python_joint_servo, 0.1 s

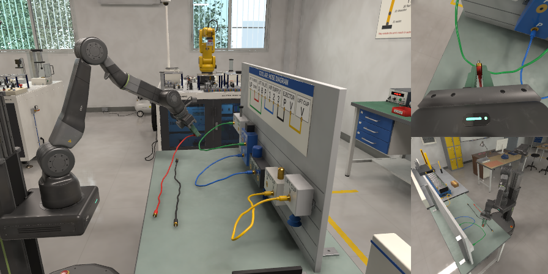R joints -32 31 87 -8 27 13, 618 254 160, 52 25 -82, 43 -90 0, 12. Torso joints 394. Base. Camera 542 -1083 570, 9 95 -31, 100 -9 0
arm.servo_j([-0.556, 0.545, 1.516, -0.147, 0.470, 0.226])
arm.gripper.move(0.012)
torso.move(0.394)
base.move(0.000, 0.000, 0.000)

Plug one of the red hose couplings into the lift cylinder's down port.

arm.servo_j([-0.569, 0.612, 1.454, -0.497, 0.500, 0.741])
arm.gripper.move(0.000)
